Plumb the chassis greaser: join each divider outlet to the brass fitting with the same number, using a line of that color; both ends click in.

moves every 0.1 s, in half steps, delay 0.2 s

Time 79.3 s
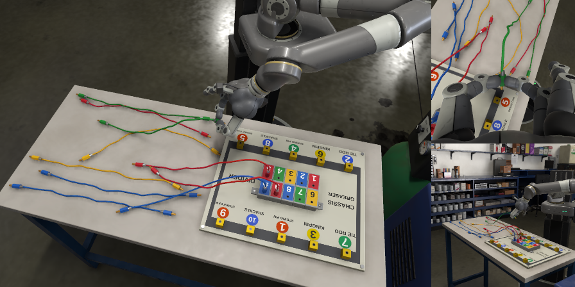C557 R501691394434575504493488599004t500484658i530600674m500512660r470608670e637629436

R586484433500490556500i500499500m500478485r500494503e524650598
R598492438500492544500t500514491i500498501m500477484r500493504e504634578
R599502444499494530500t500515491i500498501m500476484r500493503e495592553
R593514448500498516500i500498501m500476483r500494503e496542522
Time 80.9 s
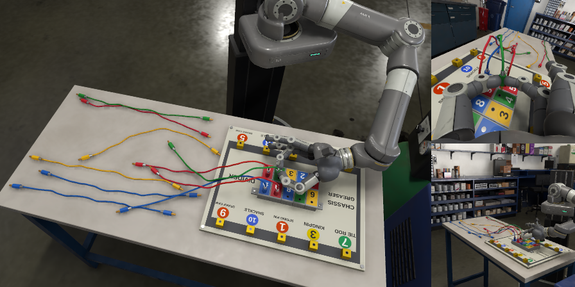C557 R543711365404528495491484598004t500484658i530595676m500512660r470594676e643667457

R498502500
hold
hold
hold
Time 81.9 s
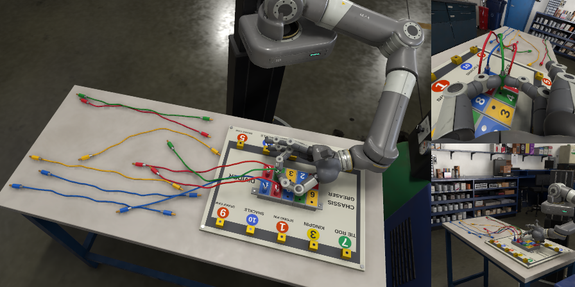C557 R544714364404528495491484598004t500484658i530595676m500512660r470594676e643667457

R500510502
R502510502
R504508502
R506504503
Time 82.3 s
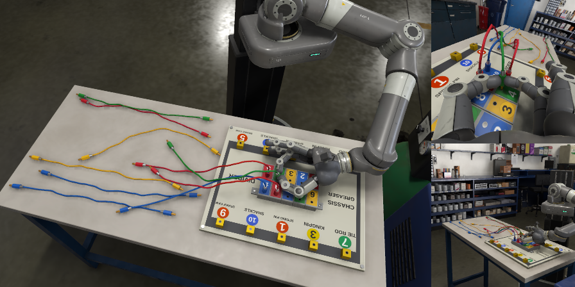C557 R544717365404528495491484598004t500484658i530595676m500511661r470594676e642667456

R509504505
R511506507
R513506507
R513508507
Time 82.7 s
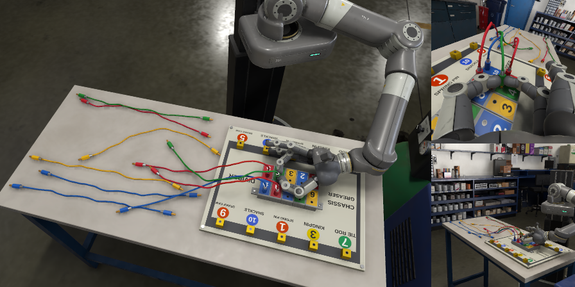C557 R545717365404528495491485598004t500484659i530595676m500511661r470594676e642668457

hold
Re504482498
R506504503
hold
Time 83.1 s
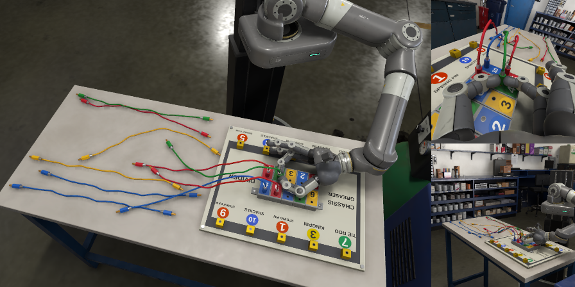C557 R546718366404528495491485598004t500483660i530595676m500510661r470594676e643667457

hold
hold
hold
hold
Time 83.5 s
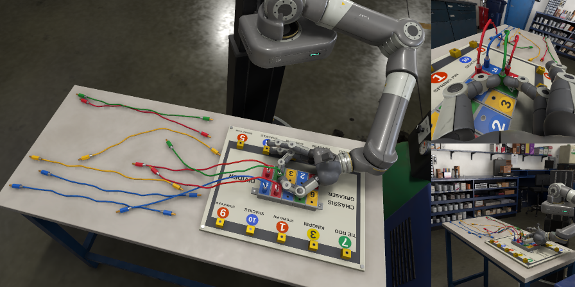C557 R546718366404528495491485598004t500483660i530595676m500510661r470594676e643666457

R504502502t500509494m500487492
Rt500500499m500499500
Rt500498500m500501500
R502500502t500497500m500503500
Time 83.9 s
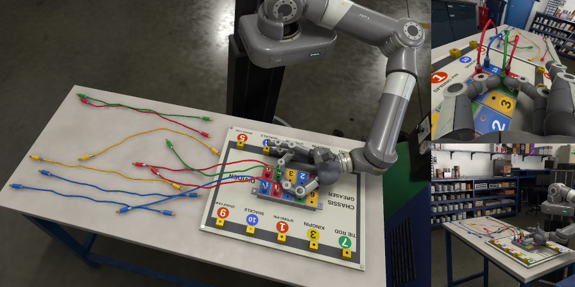C557 R546718366404528495491485598005t500482660i530595676m500510661r470594676e643666457

Rt500496500m500504500e500502504
Rt500495499i500509496m500507500r500509496e499512506
R498494500t500499498i500517491m500505499r500519490
R498486500t500501498i500519489r500518490
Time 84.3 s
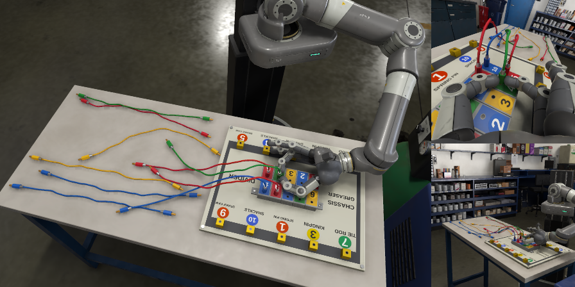C557 R546718366404528495490484598011t500479660i530595676m500514661r470594676e643667458

R496480500i500515490r500516490e500498504
R494480501t500507499i500516488m500495500r500515488e501502508
R496484500e500502504
R498488500m500495500
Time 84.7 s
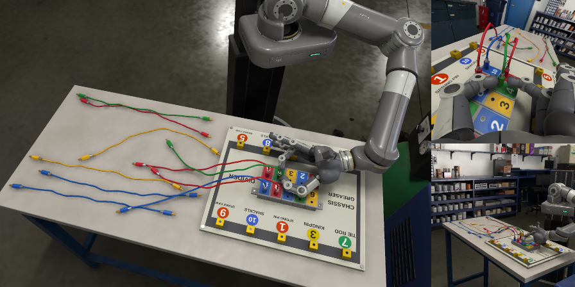C557 R545714366404529495490484598014t500480658i530617663m500517660r470617663e643667459

R498492500t500499500m500495500
Rm500495500
R500500500m500495500r500501500
R500504500m500495500
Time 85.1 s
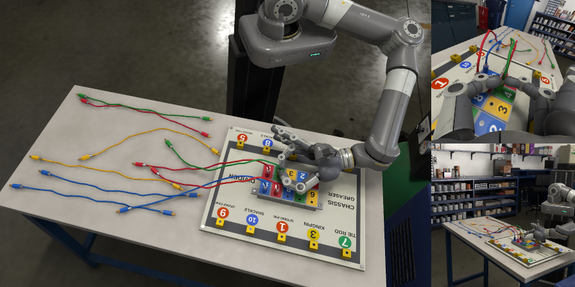C557 R545713366404529495491484598004t500483658i530624657m500510660r470624657e643667459

R502508500m500495500
R504512502t500501500m500498500
R504518502t500508496i500497503m500492494r500497502e500500498
R502522502t500514493i500493506m500483488r500494505e499498494
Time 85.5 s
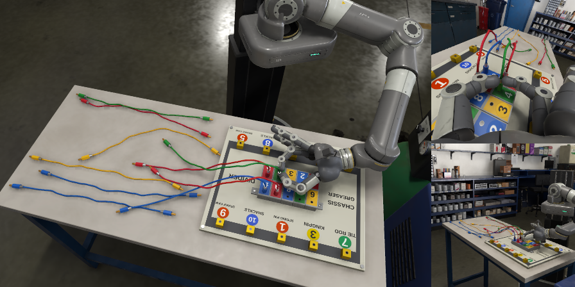C557 R545713366404528495491485598002t500481658i530625657m500506661r470625657e643667459

R502526502t500519489m500475481r500493506e499498494
R500526502i500492506r500492506e498506496
Ri500492506r500492506
R498526504i500492506r500492506
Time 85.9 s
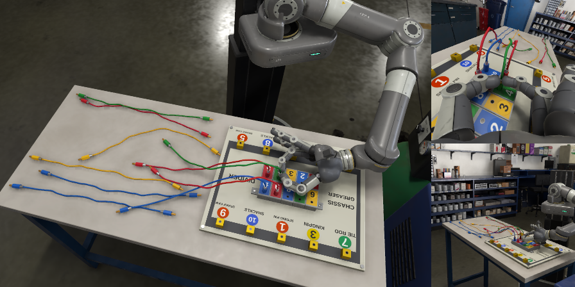C557 R546714366404528495490486599001t500483658i530618662m500508660r470619661e643667458

R496526502i500492505r500492505
R498526498i500492505r500492505
Ri500492505r500492505
Ri500492505r500492505
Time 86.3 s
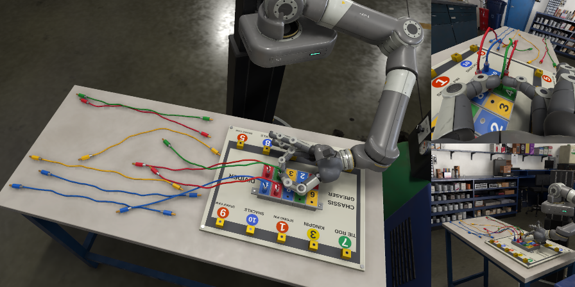C557 R545714366404528495490486599001t500483658i530607670m500508660r470608669e643667458

Ri500493504r500492505
hold
Rt500517490i500499500
R498524500t500512493i500507496m500482487r500505497
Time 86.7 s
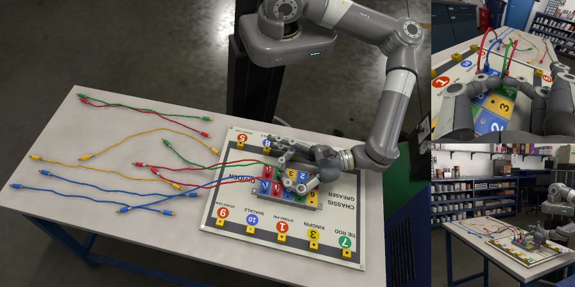C557 R545714366404528495490486599001t500483658i530599675m500508660r470599675e643667458

R498522500t500501497i500516490m500499496r500518488
R500516500t500494499i500516490m500512499r500519487
R504510502t500492500i500516489m500514500r500516489
R516500502t500491503i500513490m500515502r500512491e501504510
